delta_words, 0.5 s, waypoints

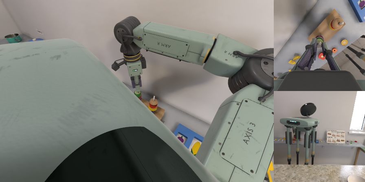R 2 381 416, 12 99 2, 16 0 -99, 16. Base. Camera 551, 0 70 71, 100 0 0

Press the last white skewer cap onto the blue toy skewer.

R right 0 open 28 B500500500
